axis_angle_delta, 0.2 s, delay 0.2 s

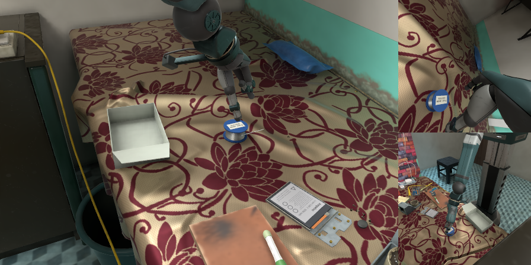R 709 200 87, 24 -27 -93, 73 69 -1, 57, tips 15 -2 125, 15 96 126, 6 44 74. Camera 378 -315 424, 33 76 -56, 92 -40 1

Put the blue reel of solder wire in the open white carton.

position: -0.3 0.3 -1.0; rotation: 0.83 -0.56 0.04 0.3; gripper: 5.4; thumb: 0.0 0.3 0.0; index: 0.0 -0.3 0.0; middle: 0.0 0.0 0.0
